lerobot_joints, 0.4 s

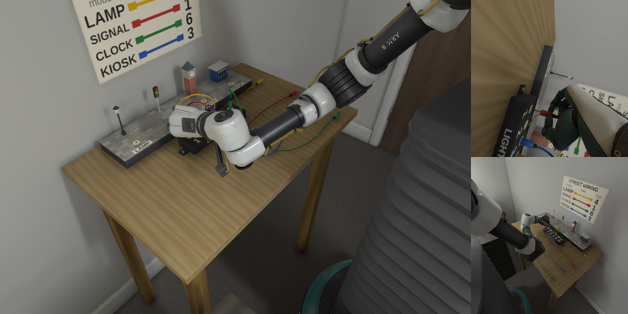R joints -4 32 82 -38 -75 25, 320 -617 71, -48 -74 -47, 83 -55 3, 1, tips 18 35 106, 19 57 107, 6 45 63, -10 43 56, -22 42 51. Torso joints 389. Base. Camera 657 44 633, -44 -58 -69, -79 61 -1
{"j1.pos": -3.9, "j2.pos": 32.5, "j3.pos": 82.4, "j4.pos": -38.1, "j5.pos": -75.3, "j6.pos": 25.4, "grip.pos": 1, "thumb_x.pos": 17.6, "thumb_y.pos": 35.3, "thumb_z.pos": 105.6, "index_x.pos": 18.8, "index_y.pos": 57.0, "index_z.pos": 107.4, "middle_x.pos": 6.4, "middle_y.pos": 44.9, "middle_z.pos": 62.7, "ring_x.pos": -10.5, "ring_y.pos": 43.0, "ring_z.pos": 55.6, "little_x.pos": -22.0, "little_y.pos": 41.8, "little_z.pos": 51.1, "t1.pos": 389.3, "forward.pos": 0.0, "left.pos": 0.0, "turn_left.pos": 0.0}

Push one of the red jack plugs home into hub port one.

{"j1.pos": -4.0, "j2.pos": 31.5, "j3.pos": 80.4, "j4.pos": -40.5, "j5.pos": -73.6, "j6.pos": 28.2, "grip.pos": 0, "thumb_x.pos": 18.7, "thumb_y.pos": 39.6, "thumb_z.pos": 103.6, "index_x.pos": 19.5, "index_y.pos": 53.0, "index_z.pos": 105.4, "middle_x.pos": 6.4, "middle_y.pos": 44.2, "middle_z.pos": 63.4, "ring_x.pos": -10.7, "ring_y.pos": 42.7, "ring_z.pos": 55.6, "little_x.pos": -21.6, "little_y.pos": 41.8, "little_z.pos": 51.1, "t1.pos": 389.3, "forward.pos": 0.0, "left.pos": 0.1, "turn_left.pos": 0.0}
